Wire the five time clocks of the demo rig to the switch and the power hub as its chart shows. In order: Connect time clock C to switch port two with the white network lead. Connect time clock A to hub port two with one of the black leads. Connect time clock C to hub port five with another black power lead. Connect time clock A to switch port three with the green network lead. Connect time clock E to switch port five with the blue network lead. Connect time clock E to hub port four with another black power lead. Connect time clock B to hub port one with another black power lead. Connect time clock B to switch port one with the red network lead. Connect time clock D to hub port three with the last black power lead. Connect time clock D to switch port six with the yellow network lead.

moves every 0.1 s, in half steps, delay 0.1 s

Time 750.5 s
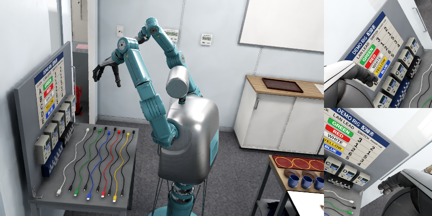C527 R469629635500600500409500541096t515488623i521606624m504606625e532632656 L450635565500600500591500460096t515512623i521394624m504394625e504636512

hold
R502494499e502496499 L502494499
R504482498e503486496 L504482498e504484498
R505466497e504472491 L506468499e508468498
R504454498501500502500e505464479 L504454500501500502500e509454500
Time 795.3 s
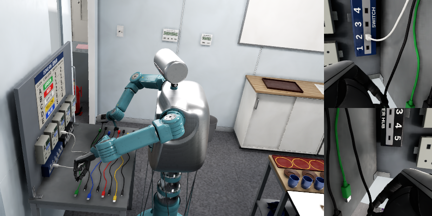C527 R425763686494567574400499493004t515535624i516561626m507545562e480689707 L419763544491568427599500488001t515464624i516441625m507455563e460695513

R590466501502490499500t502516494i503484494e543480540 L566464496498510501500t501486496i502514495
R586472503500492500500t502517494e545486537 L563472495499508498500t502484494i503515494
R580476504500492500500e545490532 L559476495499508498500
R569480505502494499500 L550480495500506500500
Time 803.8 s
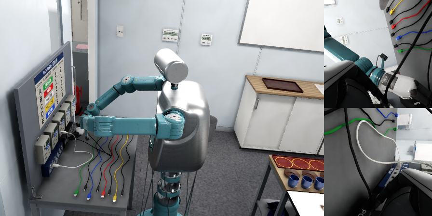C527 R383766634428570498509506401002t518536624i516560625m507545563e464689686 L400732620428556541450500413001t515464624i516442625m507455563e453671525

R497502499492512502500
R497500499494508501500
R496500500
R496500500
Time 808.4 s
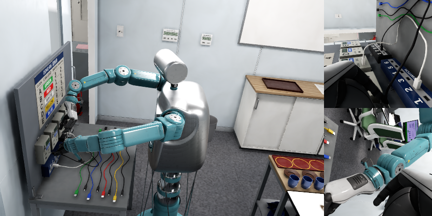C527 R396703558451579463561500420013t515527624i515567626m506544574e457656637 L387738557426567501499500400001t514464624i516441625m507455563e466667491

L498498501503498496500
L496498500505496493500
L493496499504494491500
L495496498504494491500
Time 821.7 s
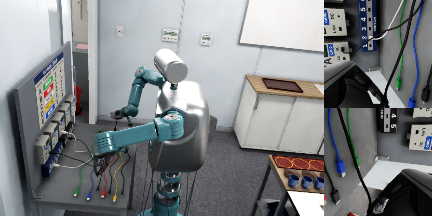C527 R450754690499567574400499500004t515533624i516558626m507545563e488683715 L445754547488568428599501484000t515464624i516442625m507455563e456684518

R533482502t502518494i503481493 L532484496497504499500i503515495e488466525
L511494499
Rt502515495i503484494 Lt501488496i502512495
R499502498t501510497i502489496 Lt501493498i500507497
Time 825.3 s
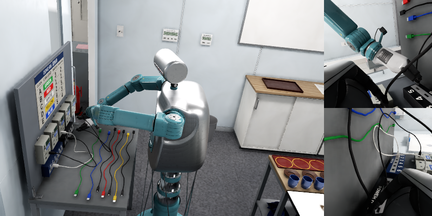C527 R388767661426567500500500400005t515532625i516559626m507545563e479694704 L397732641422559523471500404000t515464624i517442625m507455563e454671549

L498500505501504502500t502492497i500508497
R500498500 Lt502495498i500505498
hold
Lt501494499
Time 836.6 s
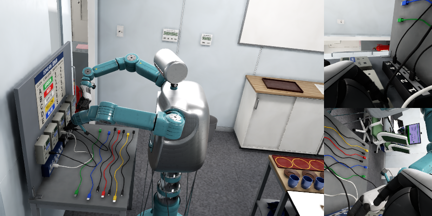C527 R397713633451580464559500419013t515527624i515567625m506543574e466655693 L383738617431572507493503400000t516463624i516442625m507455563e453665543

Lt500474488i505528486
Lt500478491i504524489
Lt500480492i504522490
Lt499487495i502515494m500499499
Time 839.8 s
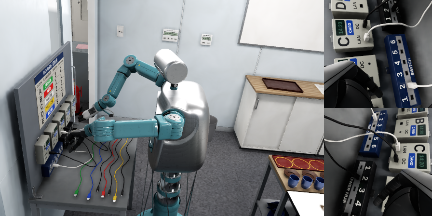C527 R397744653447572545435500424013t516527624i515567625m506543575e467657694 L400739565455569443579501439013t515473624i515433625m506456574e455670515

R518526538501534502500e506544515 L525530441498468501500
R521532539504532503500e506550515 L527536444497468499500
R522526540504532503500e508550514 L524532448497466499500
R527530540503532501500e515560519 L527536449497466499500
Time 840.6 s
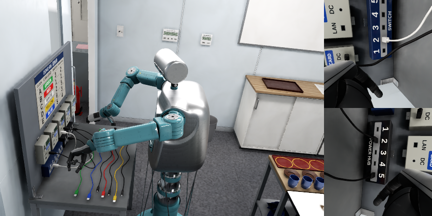C527 R409756671474569568407500464013t515527624i515567625m506543575e471679701 L412753542487567427599500483013t515473624i515433625m506456574e457681512

R534530541505532502500 L527538467498470501500
R534534536503528501500 L521542475497476499500
R528540526503520501500 L507550487
R520542516503512501500 L497550495500498500500
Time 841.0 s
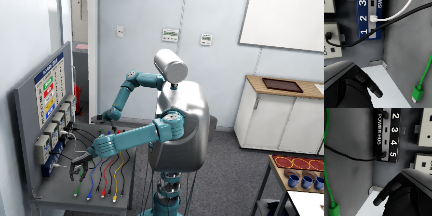C527 R417764680490567574401500486013t515527624i515567625m506543575e472686700 L417763536502567425600500503013t515473624i515433625m506456574e459691513

R515538506 L495544498
R508526502 L497528499
R503512501 L498512501
hold
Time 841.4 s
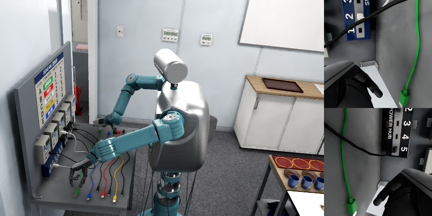C527 R419770681491566574401500489013t515527624i515567625m506543575e472690698 L417770535502567425600500502013t515473624i515433625m506456574e459694515

hold
hold
R498522501497508499500 L502520499500502500500
R496542502497512499500e490524474 L502542499501506502500e505518509
R497544499500508500500 L500546500
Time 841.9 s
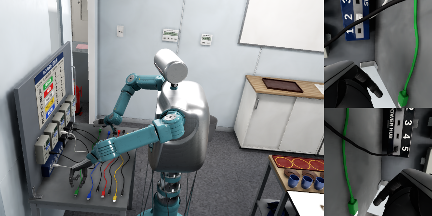C527 R419772681493567574400500491013t515527624i515567625m506543575e472691698 L417771535501567425600500502013t515473624i515433625m506456574e460695515

R499534498 L499536498
R502524499 L500524500
R500516500 L500514500
L500506500
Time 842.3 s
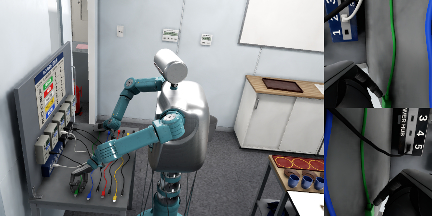C527 R419779681496567574400500494013t515527624i515567625m506543575e471696693 L417779535500567426600500500013t515473624i515433625m506456574e461700518

hold
hold
hold
Rt500504500i500496500 L500502500t500495500i500504500
R500502500
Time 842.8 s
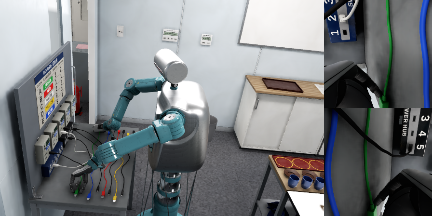C527 R419780681496567574400500494013t515527624i515567625m506543575e471696693 L417780535499567426600500500013t515473624i515433625m506456574e461700518

Ri500496500 Lt500495500i500505500
Rt500503500i500495500 Lt501495500i501505500
Rt500503500 Lt501495500i501505500
Ri501494500 Lt501495500i501506500
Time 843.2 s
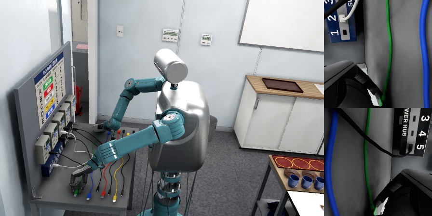C527 R419780681496567574400500494007t515531624i515562626m506543575e471696693 L417780535499567426600501500005t515467625i515438626m506456574e461700518

Rt500503501i501494500 Lt500499499i500502499
Rt500501500 Lt501494498i501508497m500500499
Rt501505498i501493497m500500499 Lt501487496i502514495m500500497
Rt501512496i502487495m500500497 Lt502488496i502512496
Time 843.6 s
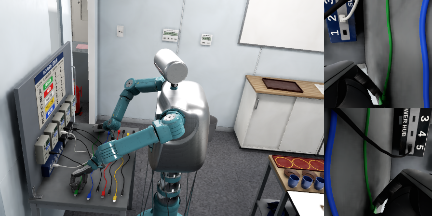C527 R419780681495567574400500494004t515532624i516559626m506543574e471696693 L417780535499567426600501500002t515465624i516440625m506456573e461700518

Rt502517494i503483493 Lt502487496i502513496m500500497
Rm500500497 Lt502485495i503514495m500500497
Ri503483494m500500497 Lt502484494i503516494m500500497
Rm500500497 L500502500m500500497
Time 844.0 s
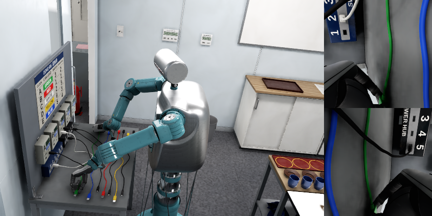C527 R419780681495567574400500494002t515534624i516558626m506544571e471696693 L417780535499567426600501500001t515465624i516440625m507456570e461700518

Rm500500497 Lm500500497
Lm500500497
Rm500500497
Lm500500497
Rm500500497
hold
R501498502m500500497 L500498500
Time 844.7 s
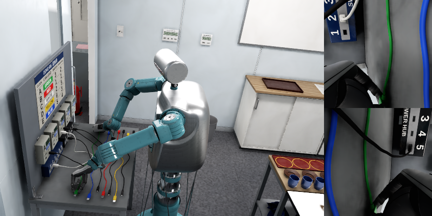C527 R419780681495567574400500494002t515534624i516558626m506544566e471696693 L417780535499567426600501500001t515464624i516440625m507456564e461700518

R501490502 L500490500
R500478500t501513496i502486495m500501498 L500476500t502487496i502514495m500499499
R500466500t501508498i501491497 L500466500t501492498i501509497
R500470500t501507498i501492497 L500470500t501494498i500507498
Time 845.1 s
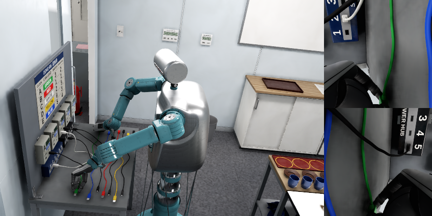C527 R419778681496567574400500494003t515534624i516558626m506544563e471695694 L417778535499567426600501500001t515464624i516440625m507456563e461699517

R500484500 L498484501
Li501507498
Ri501493498
hold
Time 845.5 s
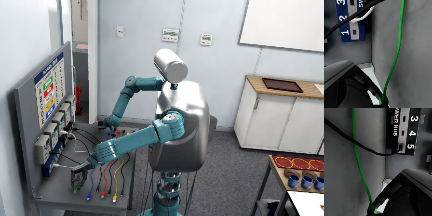C527 R419774681496567574400500494004t515533624i516558625m506545562e471693696 L417774535499567426600501499003t515465624i516440625m507455563e460697515

R509490500 L507492501500502500500
R528472496500496500500e506478519 L516476505500504500500
R548456492500492500500e513468532 L528458505500508500500e496468480
R564446492500488500500t501508498i502491497e523468542 L538446507500512500500
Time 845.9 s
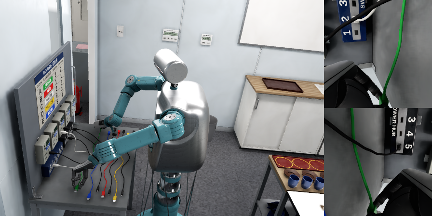C527 R421771680495567574400500493004t515533624i516559626m506545562e472691698 L418772536498567426600501498003t515465624i516440625m507455563e460695514

R575444495500488500500t501510497i502489496e529470545 L549442505499512498500t501492498i501508498
R581448499500488500500t501511497i502488496e537478546 L557446503499512498500t501490497i501510497
R585456501502488499500t502513496i502487495e549494548 L558454498500512500500t502489497i502511496
R583462505502488499500t502515495i502485494e555502547 L556462494500512500500t501487496i502513495
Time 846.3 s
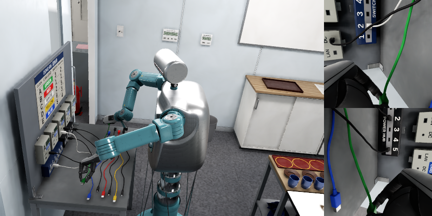C527 R436760679488568573401499484003t515533624i516558625m506545562e478685707 L428760537491567426599500489003t515465624i516440625m507455563e460688508

R575470507502490499500t502517495i503484494e553506539 L552470494499510498500t502485495i503514495
R563476507502492499500e552510533 L547476495497508499500t502484494i503516494
R543484504e539510525 L532484496
R520494503500498500500 L515492499500502500500t501489497i501511497
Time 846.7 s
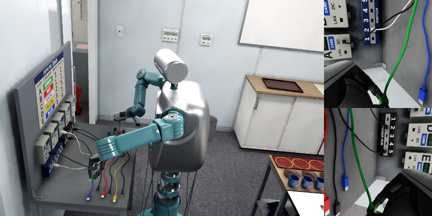C527 R452753680482567572403500476003t516534624i517558626m506545562e490686716 L439753536485567427598500480002t515465624i517441625m507455563e461684503

Rt501513496i500486495 Lt501491497i500509497
R500500500t501508497i499491497 Lt501494499i500507498
Rt501506498i499492498
Lt501493498
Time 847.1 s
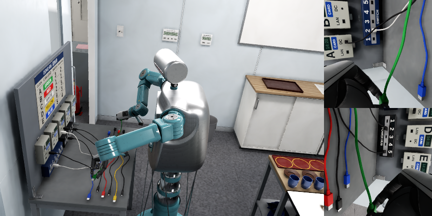C527 R455752680481567572403500475003t515534624i516559626m506545562e493686717 L441752535485567428598500479003t515465624i516440625m507455562e461684502

hold
Ri501492497
hold
hold
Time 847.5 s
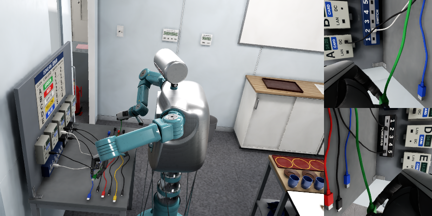C527 R455752680481567572403500475004t516533624i516559626m506545562e493686717 L441752536485567428598500480003t515465624i516440625m507455562e461684502

hold
R498498496 L499500498
R489492476 L495492482
R476484452 L490484465
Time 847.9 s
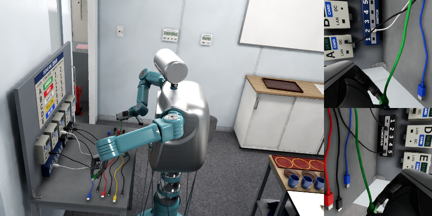C527 R455752680481567572403500475004t516533624i516559626m506545562e492686717 L441752535485567428598500480003t515465624i516440625m507455562e461684502

R465476428 L473474451
R459472413e420512430 L457470446
R455472406500494500500e424506423 L447470461500508500500
R454474407500488500500e437502427 L446476480498516501500
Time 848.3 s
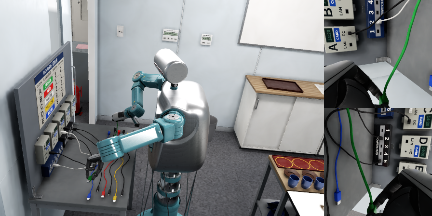C527 R448747666481567572403500475004t516533624i516559626m506545562e479689707 L435747526485567427598500480003t515465624i516440625m507455562e465678493

R454476407500482500500e448498435 L447480499498524501500
R454478407500478500500e455492438 L452484513498528501500
R454478407500476500500e460488440 L455484518498530501500t500493498e512494480
R455478406500476500500e464488442 L455484518500532500500
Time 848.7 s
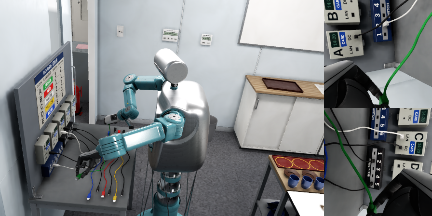C527 R438742646473567569407500464004t516533624i516559626m506545562e467689691 L424743525473566430593500464003t515465624i516440625m507455562e468671488

R457478405498476501500t501509497i502491497e468486442 L458486519500532500500t500492498i501508498
R458478407498476501500t501508498i501492498 L460484522499532503500t501490497i502510497e514496483
R460478406500474500500t501509497i502491497 L464486522498532501500t501492498i501508498e515504482
R461478403500474500500t501511497i502489496 L466486521500530500500i501508497e514498483
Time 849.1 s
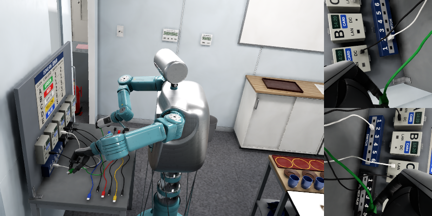C527 R428737626462567564415500448004t516533624i516559626m506545562e460686678 L414739530457565437583500444003t515465624i516440626m507455562e470670485

R463478404498476501500t501512496i502487495 L466484521501530502500t501490497i501510496e511490487
R464478406498476501500t501514496i501486495 L469484522499532503500t501493498i501507498e509486491
R462480405498476501500t502516495i502485495 L471486523498532501500
R459484404498476501500t502517494i503484494 L474488523500532500500
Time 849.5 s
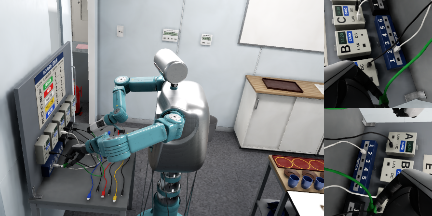C527 R419733605451567556425501434003t515534624i516558625m506545562e456683665 L406736535444564448568500426003t515465624i516440625m507455562e472668482

R455490406500474500500 L476488522501530502500
R451496411500474500500e498492446 L478488523499530503500
R446508422498476501500e501496452 L479486525499532503500
R445522437498476501500 L481488524500532500500
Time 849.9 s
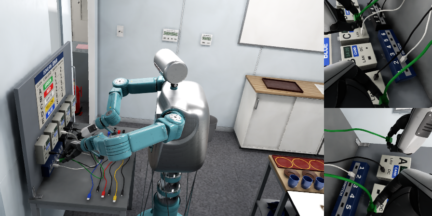C527 R409730584442567547438501421002t516534624i516559626m506545562e455681652 L400733540433563462550500413003t515465624i516440626m507455562e473666481

R457552464 L485490522500530500500
R474580489498494501500e513556486 L486490524501530502500
R482592501498496501500e523582496 L487492523501532502500
R483590502497492499500e530592502 L488494520499532503500
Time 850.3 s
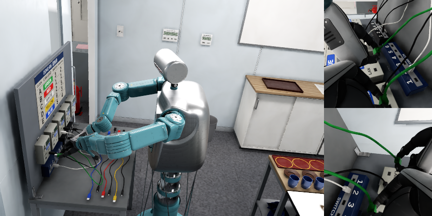C527 R400740575437567540447500415002t516535624i516559626m506545562e457687645 L397731546425563478528500404003t515465624i516440626m507455562e474664481

R485582506500484500500e527574512 L492496518499530503500
R484572509500474500500e516546521 L494498519500530500500
R481556508500466500500e506520528 L494500519500530500500
R480544509498462501500t501514495i502485494e502506529 L496502518501532502500
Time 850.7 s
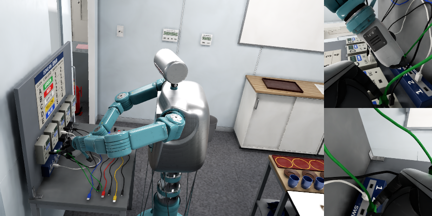C527 R396757575433567532457500410002t516535624i516559626m506545562e462702646 L395730551421562496506500400003t515465624i516440626m507455562e473663482

R480534509498462501500t502515495i503483494 L500506516501532502500
R479528507500462500500 L500506513501530502500
R475522505500462500500t501513496i502486495 L493506508501524502500
R476516506499466498500t501515495i501484494 L489506501500518500500
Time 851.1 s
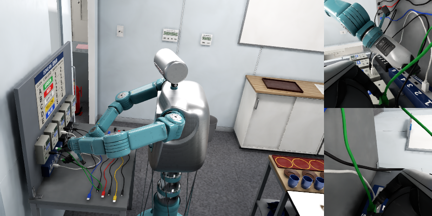C527 R392765575427567513483500401003t516534624i517558626m506545562e462702651 L394731555422561514482500402003t515465624i515440626m507455562e472665483

R484506504499480498500t501510497i500489496 L492504498
Rt501507498i500493497
R502500499500498500500 L500500500
Ri501492498
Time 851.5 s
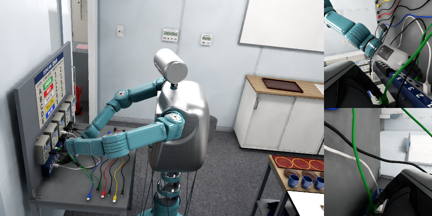C527 R388767576426567501499500400003t515534624i516559626m506545562e460698650 L393732556423561520474500403003t515465624i516440626m507455562e471666484

Rt501507498
hold
hold
hold
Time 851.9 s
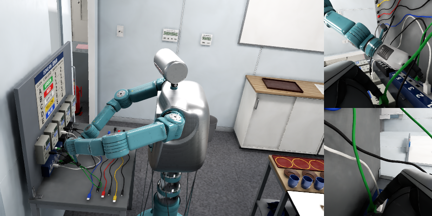C527 R388767576426567500499500400003t515534624i516559626m506545562e460698650 L393732556423561520475500403003t515465624i516440626m507455562e471666484

hold
R495500498496496497500
R488498500492494498500
R488498500
R492500502497498499500
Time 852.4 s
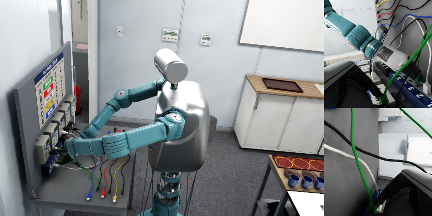C527 R387767575427568497502497400003t515534624i516559626m506545562e460698649 L393732556423561520475500403003t515465624i516440626m507455562e471666484

R494500501500498500500
R494500501500498500500
R494500501500496500500
R494500501
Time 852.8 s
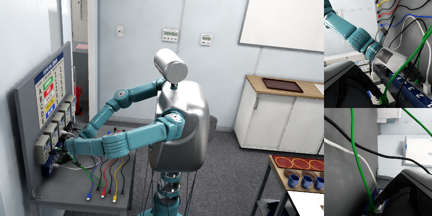C527 R386767576427568495503496400003t515534624i516559626m506545562e460697648 L393732556423561520475500403003t515465624i516440626m507455562e471666484

R494500501
Rt500508498i502490497
Rt500510497i502488496
Rt500512496i502486495
